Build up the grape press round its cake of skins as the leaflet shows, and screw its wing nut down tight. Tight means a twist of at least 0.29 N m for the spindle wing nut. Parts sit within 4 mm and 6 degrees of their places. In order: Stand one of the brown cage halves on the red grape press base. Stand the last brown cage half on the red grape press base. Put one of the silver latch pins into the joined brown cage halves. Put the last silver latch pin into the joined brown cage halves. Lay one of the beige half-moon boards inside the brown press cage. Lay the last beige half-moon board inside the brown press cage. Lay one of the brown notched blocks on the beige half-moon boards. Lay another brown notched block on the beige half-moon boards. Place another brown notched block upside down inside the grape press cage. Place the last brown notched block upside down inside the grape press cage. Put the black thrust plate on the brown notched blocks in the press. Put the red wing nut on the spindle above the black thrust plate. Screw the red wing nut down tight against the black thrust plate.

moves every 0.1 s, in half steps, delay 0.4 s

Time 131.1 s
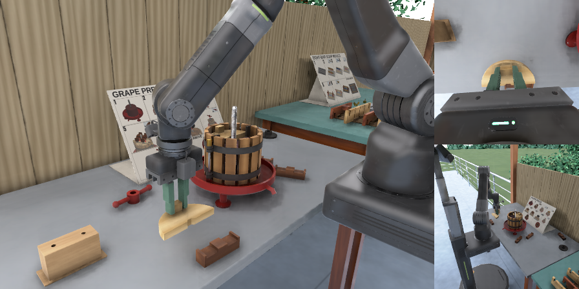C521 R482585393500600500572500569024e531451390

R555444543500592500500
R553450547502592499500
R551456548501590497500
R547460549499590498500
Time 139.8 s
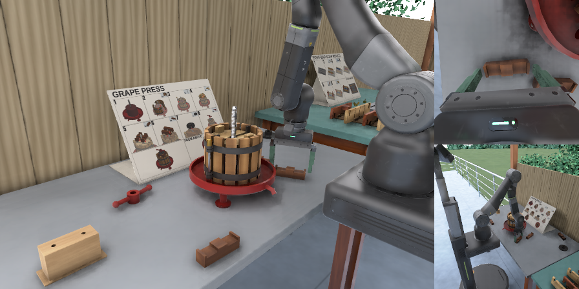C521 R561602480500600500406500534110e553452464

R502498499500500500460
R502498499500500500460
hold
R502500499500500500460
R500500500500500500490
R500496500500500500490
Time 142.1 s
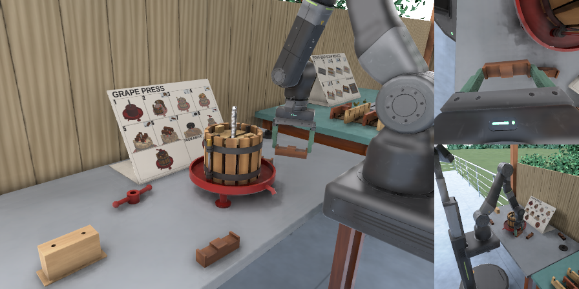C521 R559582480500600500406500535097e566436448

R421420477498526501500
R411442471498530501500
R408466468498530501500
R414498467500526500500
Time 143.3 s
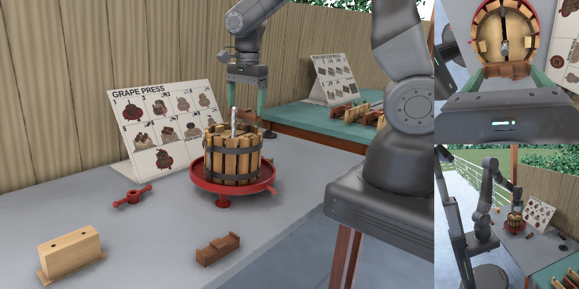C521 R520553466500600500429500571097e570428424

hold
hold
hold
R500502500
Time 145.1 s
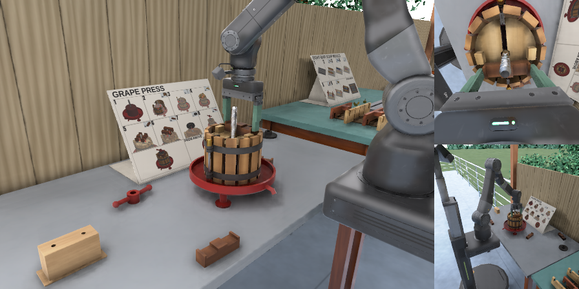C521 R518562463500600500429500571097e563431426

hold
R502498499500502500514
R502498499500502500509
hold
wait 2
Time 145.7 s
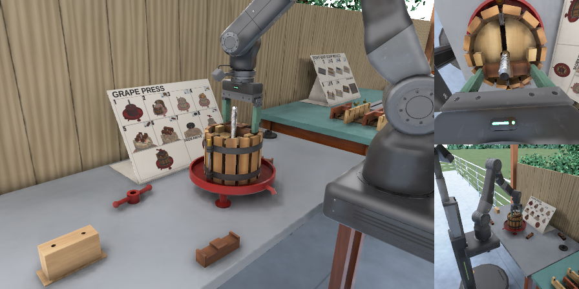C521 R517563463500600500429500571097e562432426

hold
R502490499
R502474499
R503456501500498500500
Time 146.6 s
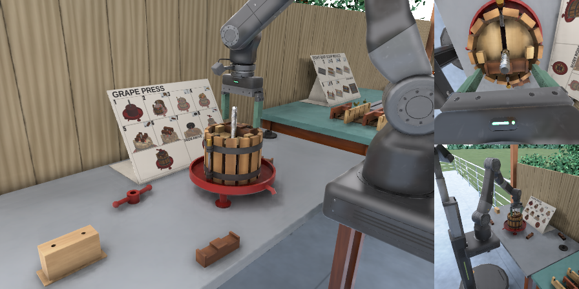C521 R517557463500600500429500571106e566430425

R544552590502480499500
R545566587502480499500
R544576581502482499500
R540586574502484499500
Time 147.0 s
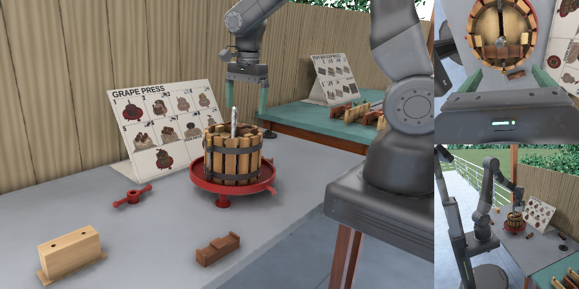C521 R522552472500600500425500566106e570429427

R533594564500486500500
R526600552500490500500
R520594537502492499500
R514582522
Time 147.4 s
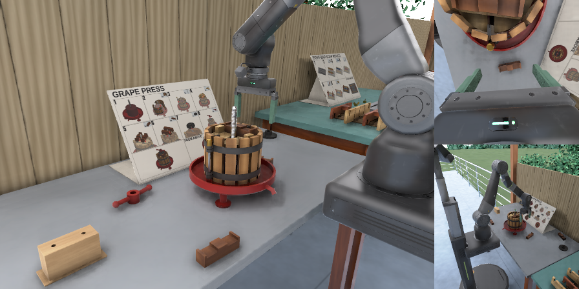C521 R531566491500600500416500555110e563435442

R507562510503498501500
R504542503
R502522499
R501508497500500500500
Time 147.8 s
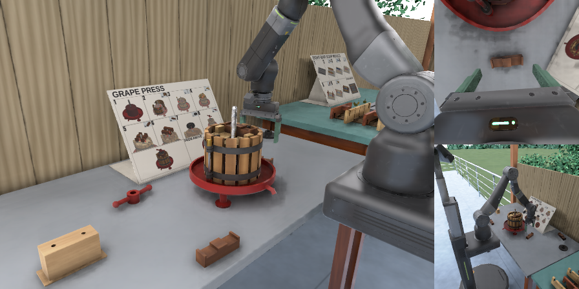C521 R537587503500600499412501547110e555448460

hold
hold
R502512499500498500500
R501524497
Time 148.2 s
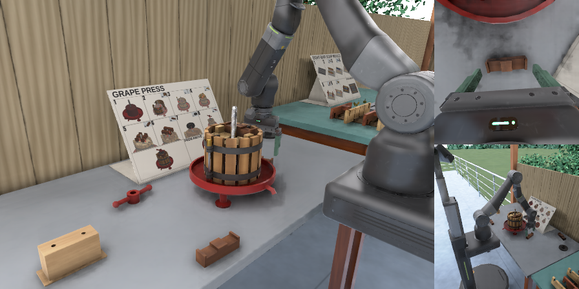C521 R538597505500600500411500546110e551455466

R501526497500498500500
R502520499
R502512499
hold
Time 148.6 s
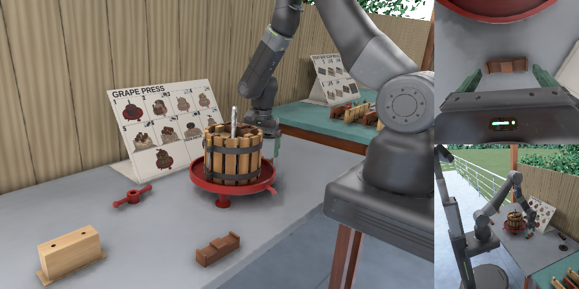C521 R538599504500600500411500546110e550456467

hold
R502498499501500502460
R502498499500500500460
R501498497500500500460
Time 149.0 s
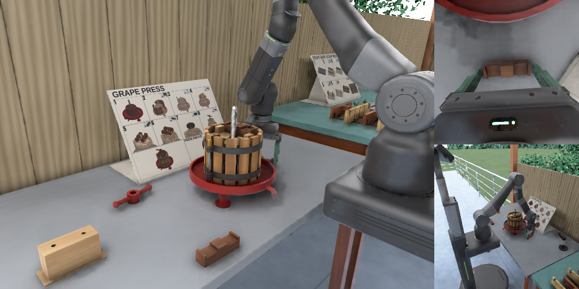C521 R538603504500600500411500545110e548459469

hold
R500498500500500500460
R500498500500500500490
R502496499500500500490
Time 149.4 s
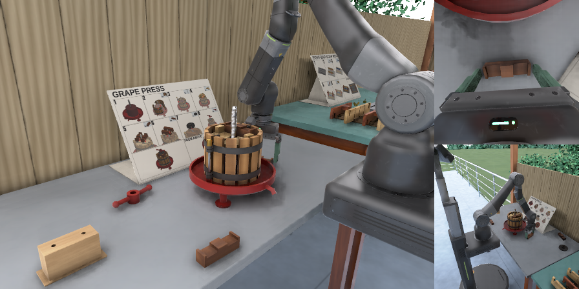C521 R538603504500600500411500545110e548459469

R502482499500500500490
R502466499
R501464497
R501470497
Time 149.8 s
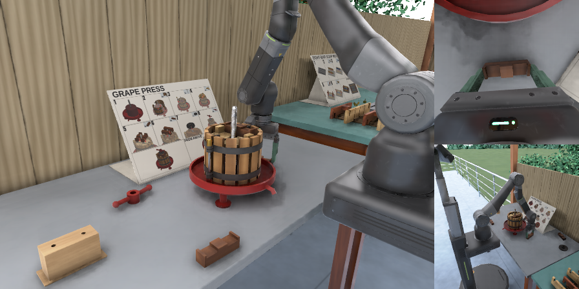C521 R538603504500600500411500545097e548459469

R501484497
R502494499
hold
hold
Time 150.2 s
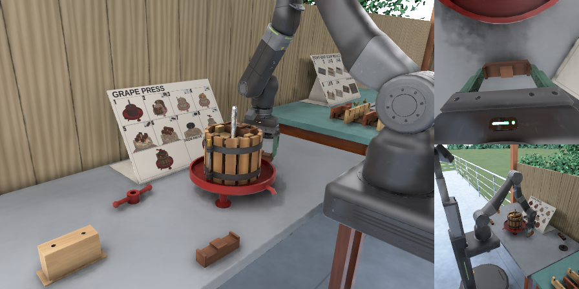C521 R538597504500600500411500545097e551455466

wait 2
R499480498
R498456496
R496428488500502500500
R491406480500504500500
R483392468500504500500
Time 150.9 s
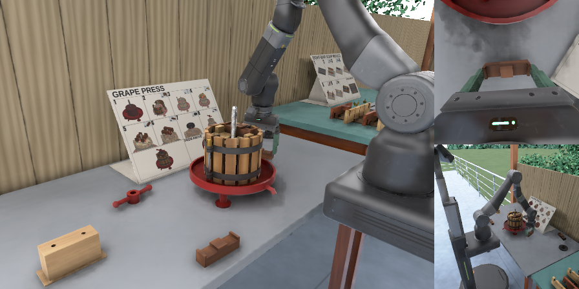C521 R538595504500600500411500545097e551454465

R475388459500506500500
R471390450500508500500
R465396444500510500500
R461402437500510500500
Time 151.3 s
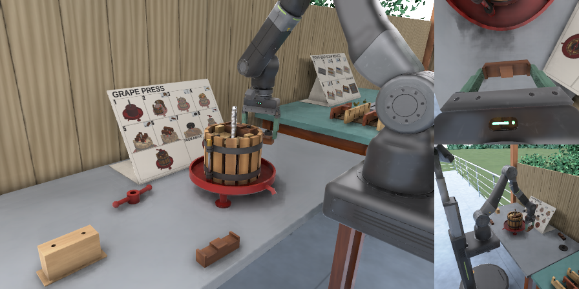C521 R536578501500600500412500547097e557444456

R457406430498512501500
R455412425498512501500
R452420419498512501500
R448430412500514500500
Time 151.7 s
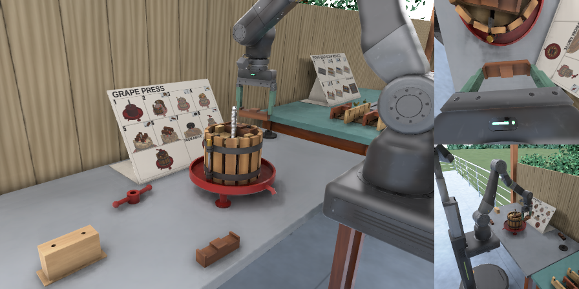C521 R529555490500600501415500552097e567432439

R444442410500516500500
R446464413498516501500
R450488420498514501500
R461518437498512501500
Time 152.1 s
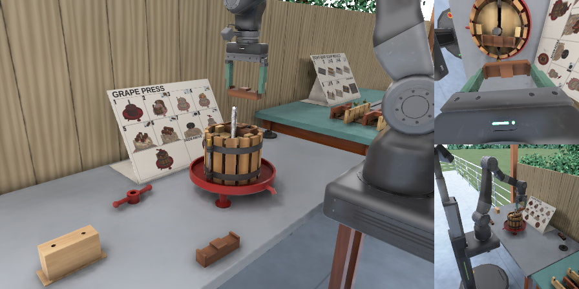C521 R519536474500600501420499560097e576426424

R473546455498508501500
R488570477498504501500
R499582494
R509582504500502500500
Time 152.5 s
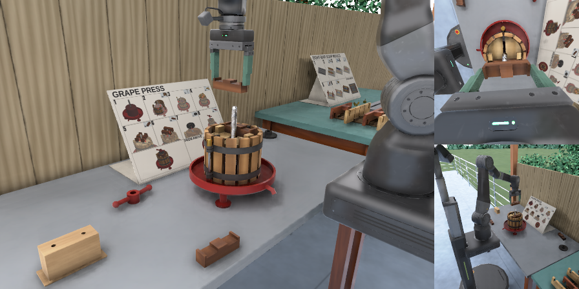C521 R508530455500600501427499569097e578425416

R512572509
R509552509
R507534505
R505514502
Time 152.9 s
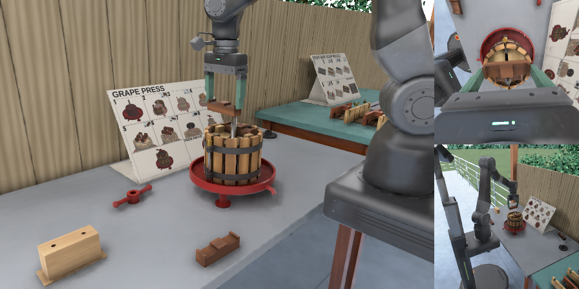C521 R505546451500600500429500571097e569427417

R503504501
hold
R502498499
hold
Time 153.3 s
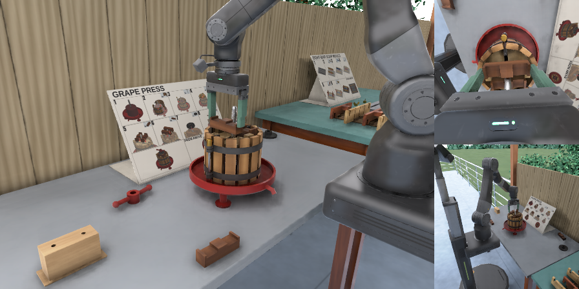C521 R507556453500600500430500571097e562430420

hold
hold
R503498501
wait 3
R502502499
R503506501
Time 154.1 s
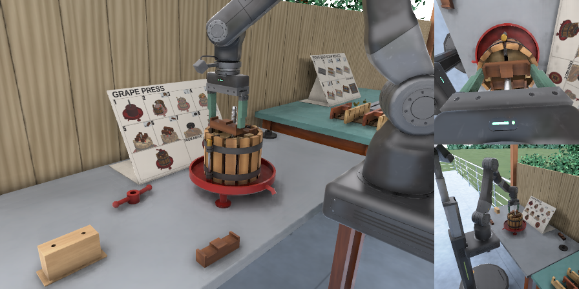C521 R507556453500600500430500571097e562431420

R503508501
R503508501
R503508501
R503508501
R503508501
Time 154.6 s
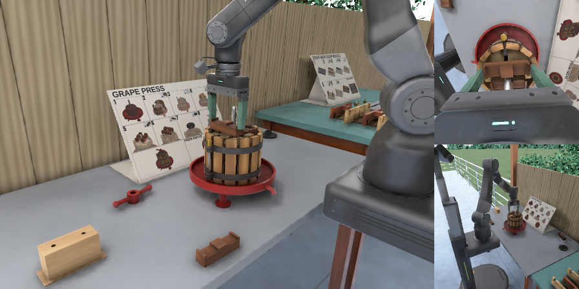C521 R507557453500600500430500571097e561431420

R503508501
R503508501
R503508501
R502508499
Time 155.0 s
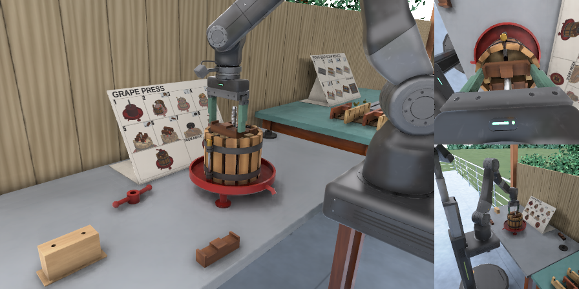C521 R507559453500600500430500571097e560431421

R502508499
hold
R504500500
hold
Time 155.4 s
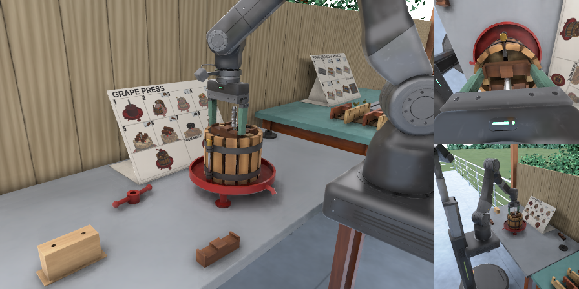C521 R507562453500600500430500571097e558432421

hold
hold
R502500499500498500514
R502500499500498500509
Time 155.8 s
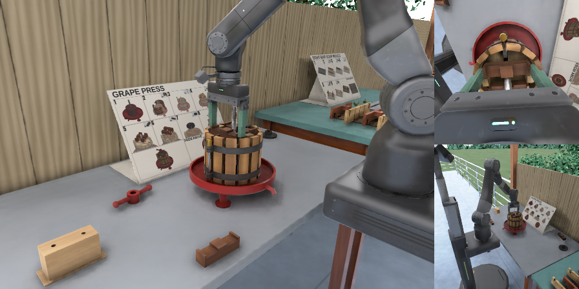C521 R508563453500600500430500571097e557433422

hold
hold
hold
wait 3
R503488501
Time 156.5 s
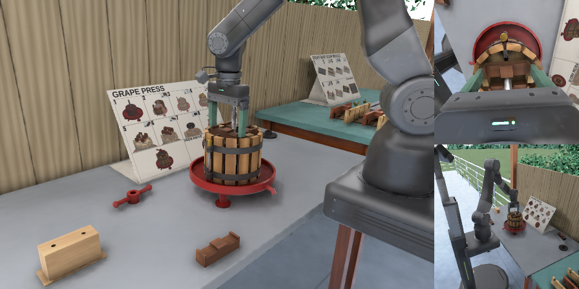C521 R508563453500600500429500570097e557433422

R503470501
R501452497500494500500
R500442491502482499500
R499448482505462497504
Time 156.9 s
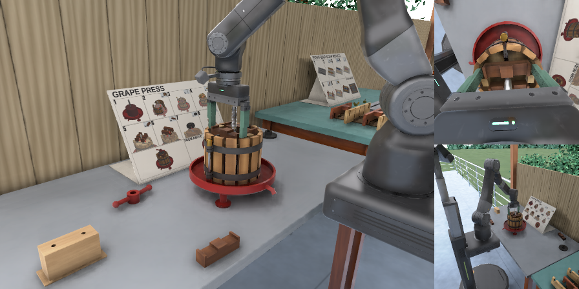C521 R508563453500600500429500570106e557433422

R500466470509436495500
R498482462512420493500
R496488459513412495500
R495492457515410499500
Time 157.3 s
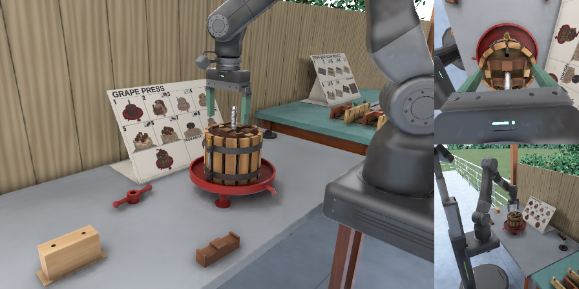C521 R507552452501600501422500563106e564430419

R495496457514410501500
R493500458513410502500
R491502459512410505500
R490504456511410508500
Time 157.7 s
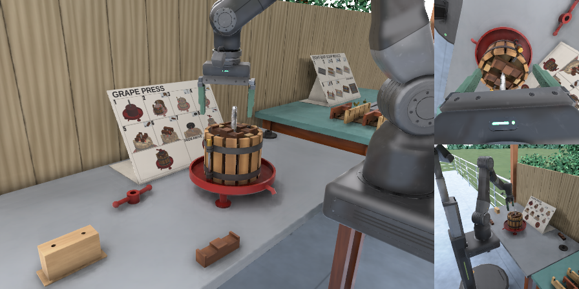C521 R506548444501599511400500507110e569427413

R490506453510410510500
R490506453508410511500
R492508452505410513500
R490510453503414514500
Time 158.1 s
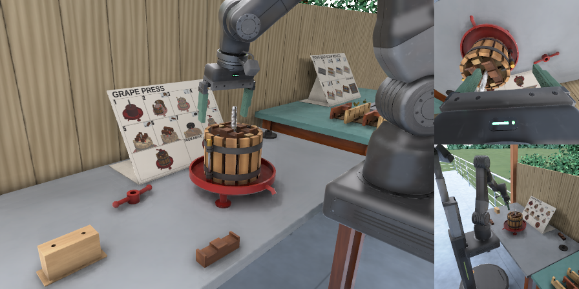C521 R504548434487598518419500441110e574426409

R492510456502422512500
R496512459501428511500
R495512462499432510500
R495512462496436509500
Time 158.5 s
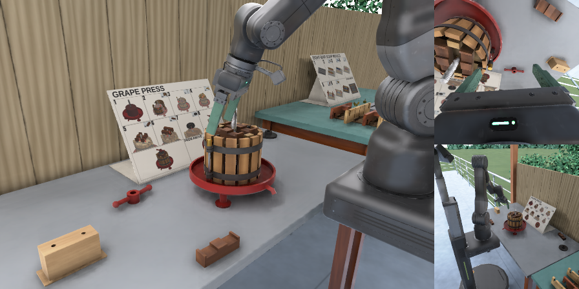C521 R502550424469595508474500403110e578425407

R497512461496436509500
R499514460494432510500
R500516459493430508500
R501520456491426509500
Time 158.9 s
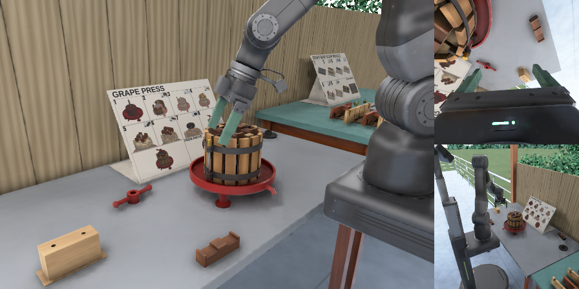C521 R500553415461592489527500404110e578425407

R503526451489416508500
R506532449488410507500
R508538448486408503500
R509544450485408501500
